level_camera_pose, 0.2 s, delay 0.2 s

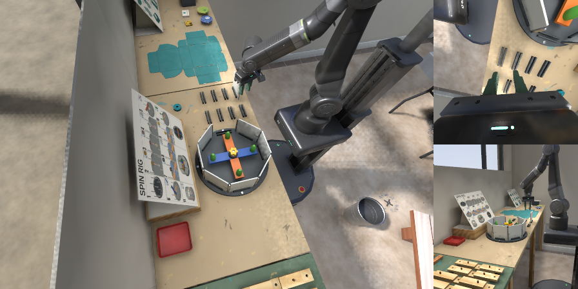R 148 741 698, 0 100 0, -82 0 -58, 32. Base. Camera 917, 2 88 47, 100 -2 0
R537685424500600500418500442032 B500500500

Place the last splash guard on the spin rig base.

R534688448500600500407500463032
